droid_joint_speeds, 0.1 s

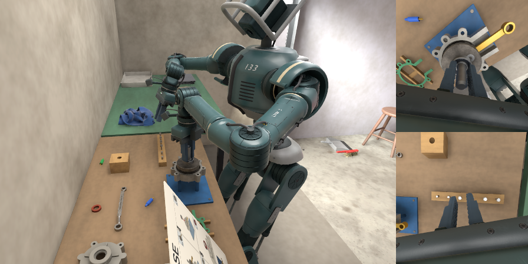R joints 74 62 -76 138 -116 89 72, 382 -208 169, 38 2 -92, 4 -100 0, 18. L joints 78 32 -83 120 -98 96 25, 352 82 140, 0 1 -100, -88 -48 0, 22. Torso joints 418. Base. Camera 606 782 598, -34 -83 -44, -93 37 2

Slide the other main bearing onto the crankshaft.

[-0.13, -0.58, -0.11, -0.49, 0.13, 0.20, 0.43, 0.84, 0.33, -0.03, 0.33, -0.03, 0.49, 0.29, 0.02, 0.80, 0.003, 0.000, 0.000, 0.00]
